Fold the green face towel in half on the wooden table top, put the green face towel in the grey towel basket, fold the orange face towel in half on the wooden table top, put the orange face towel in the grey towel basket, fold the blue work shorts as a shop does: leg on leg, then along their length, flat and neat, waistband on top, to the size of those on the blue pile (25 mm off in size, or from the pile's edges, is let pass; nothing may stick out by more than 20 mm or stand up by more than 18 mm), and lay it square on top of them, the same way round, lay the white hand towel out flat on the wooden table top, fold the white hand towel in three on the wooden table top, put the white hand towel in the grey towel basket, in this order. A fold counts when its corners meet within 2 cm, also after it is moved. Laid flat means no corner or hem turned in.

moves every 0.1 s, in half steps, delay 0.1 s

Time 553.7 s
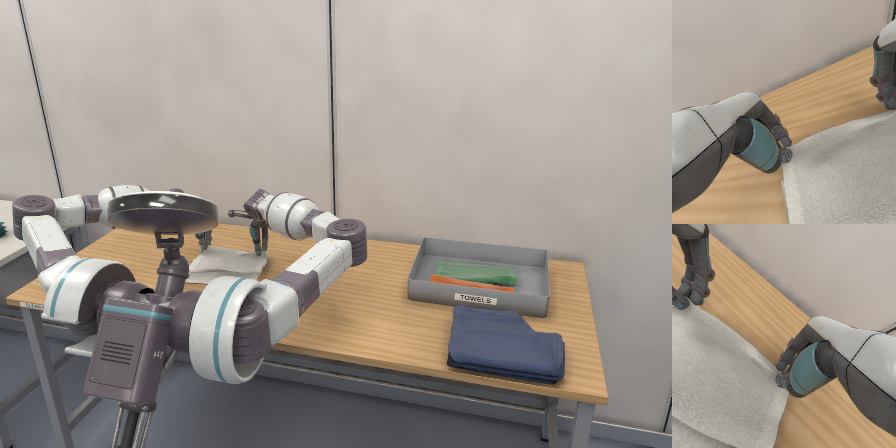C523 R423728746495600498503502600002t522548652i530570654m506570653e506672636 L370727754509599506492507401001t523451652i530430654m506430654e272658654

R499482494506506499500 L499492494502502501500
R502482494504506501500e510488493 L498490493502504501500
R500482493506504502500e509486494 L498488493
R500482493506504499500 L498488493
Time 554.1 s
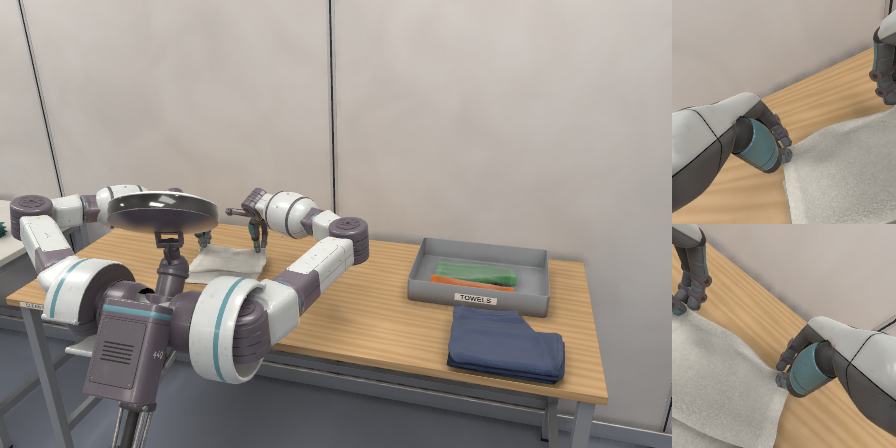C523 R423725745495600502506498600002t522548652i530570654m506570653e507670635 L370726753508599507490508401001t523451652i530430654m506430654e270657653

R499484492506504499500 L500486493503502500500
R499484492504506501500 L499486492
R500482493504506501500 L498486493502502501500
R499482492506504499500 L499486492500502500500
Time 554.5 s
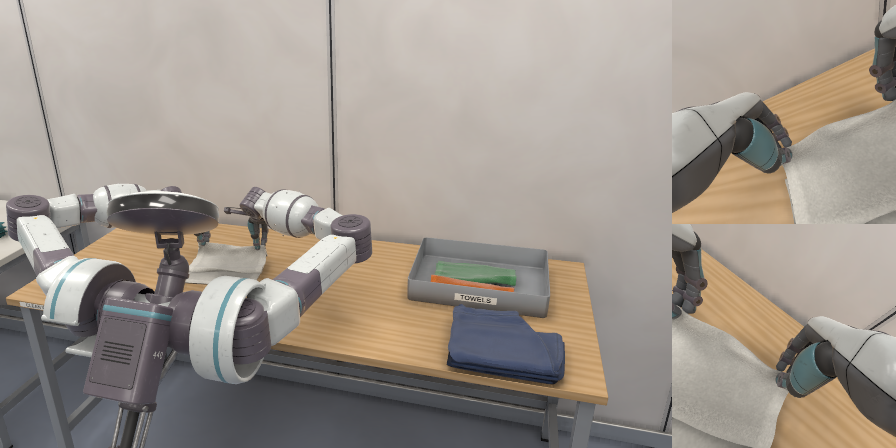C523 R423721744494600507510494599002t522548652i530570654m506570653e509668634 L370722751509599509489510401001t523451652i530430654m506430654e269656652

R500486493506504499500 L499488492500502500500
R500488493504504501500 L500488493
R499490494 L501490496502502501500
L500492497
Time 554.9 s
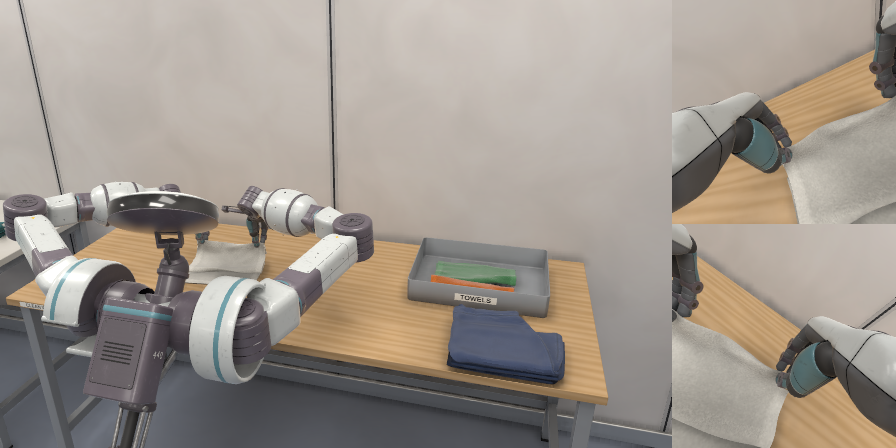C523 R423718742495599510513491599002t522548652i530570654m506570653e510667633 L369720750508599509488510401001t523451652i530430654m506430654e268656651

hold
R500500500
hold
hold
hold
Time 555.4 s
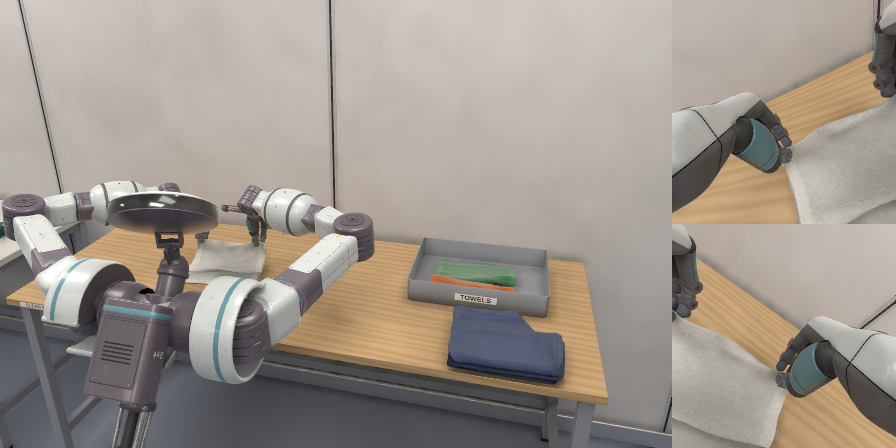C523 R423717742494599511513490599002t522548652i530570654m506570653e510667633 L369719749508599509487510401001t523451652i530430654m506430654e267655650

hold
hold
R501500498
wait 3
R500494497503500500500 L500494497
R499488494 L499488494501500498500
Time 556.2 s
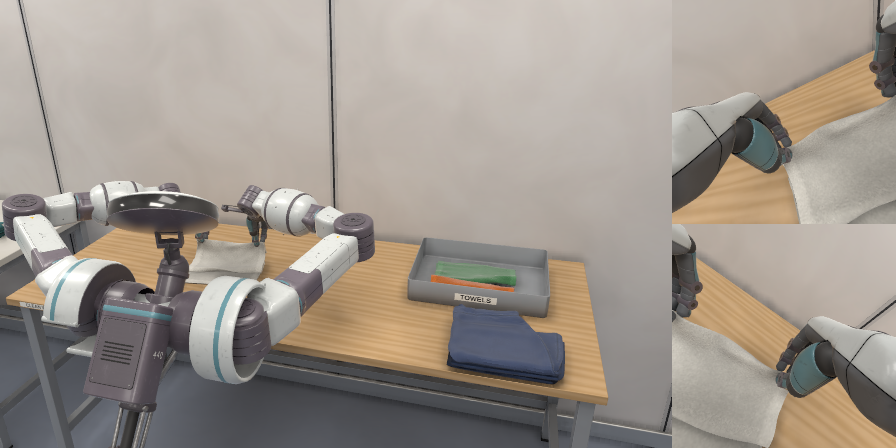C523 R423717742494599511513490599002t522548652i530570654m506570653e511667632 L369719749508599509487510401001t523451652i530430654m506430654e268655650

R500480490503502500500e504484495 L497480490503500500500e490502490
R499476487503502500500e505480494 L497476488504502501500e488504489
R498472486 L497472488503502500500
R498472486503500500500 L498472489503500500500
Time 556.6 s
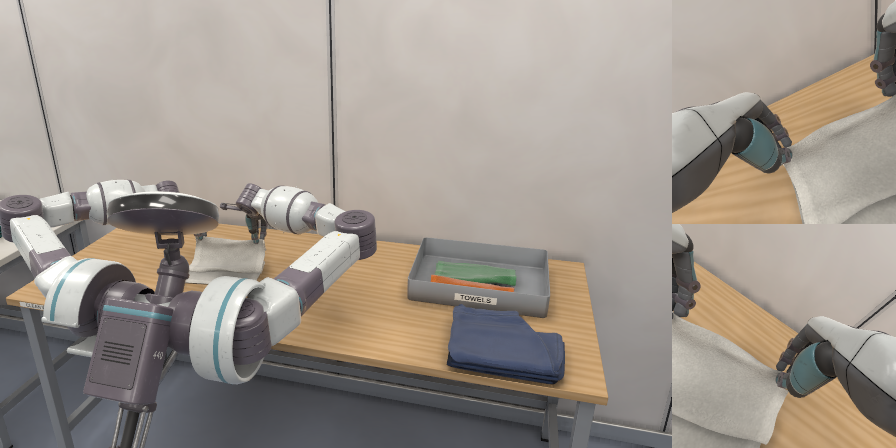C523 R423713740495599513514487598002t522548652i530570654m506570653e512664631 L369715747508599511486513402001t523451652i530430654m506430654e266655649

R499472487503500500500 L497472490503500500500
R501474488504500498500 L497472490503502500500
R500472490504502498500 L497472490504502498500
R498472489503502500500 L497472490
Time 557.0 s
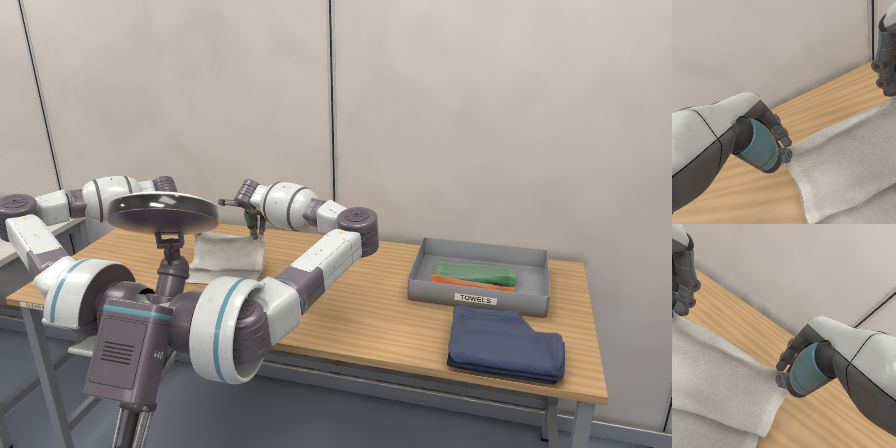C523 R423707737496599516514485598002t522548652i530570654m506570654e513662630 L368709745509599513485515402000t523451652i530430654m506430654e264654646

R499470492504500501500 L498472493503500500500
R500472493e506480492 L499472494504500501500
R500472493503500500500 L499472494
R499472494503502500500 L499472494503502500500
